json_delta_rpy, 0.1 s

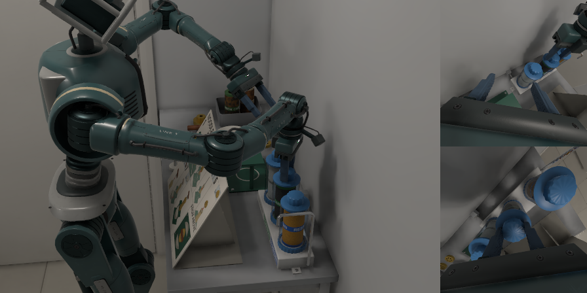R 542 -83 209, -1 -1 -100, -47 -88 1, 43. L 509 155 290, 57 -48 -67, -64 -77 1, 77. Base. Camera 267 -1341 1070, 6 85 -52, 100 -8 -1

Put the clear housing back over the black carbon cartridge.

{"right": {"rotation": {"roll": 0.1, "pitch": -0.4, "yaw": -12.0}, "grip": 0.29}}
